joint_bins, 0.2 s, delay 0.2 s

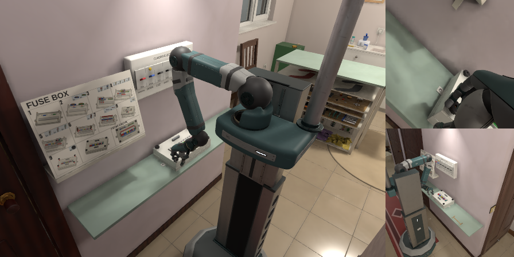R joints 88 76 129 -65 -1, 70 -342 79, 1 -5 -100, 4 -100 5, 19, tips 15 22 124, 16 67 125, 6 44 74. Torso joints 888. Base. Camera 754 339 936, -63 -54 -56, -66 75 3

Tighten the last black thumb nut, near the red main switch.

131 127 126 131 128 64 128 128 128 127 129 128 128 128 128 128 128 128 128
